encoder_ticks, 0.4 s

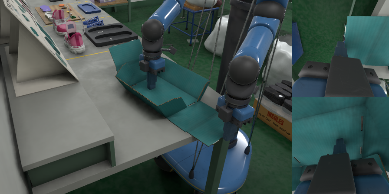R joints -34 8 76 0 -84 30, 412 6 15, 0 0 -100, 7 -100 0, 0. L joints 27 -2 87 0 -85 -30, 383 368 11, 0 0 -100, -7 -100 0, 0. Torso joints 815. Base. Camera 931 723 558, -47 -68 -56, -83 56 0
1664,2140,2918,2046,1087,2387,0,2350,2029,3042,2046,1076,1701,0,815,0,0,2048

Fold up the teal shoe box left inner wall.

1665,2142,2899,2047,1103,2385,0,2429,1942,3128,2187,1193,1672,0,814,0,0,2048
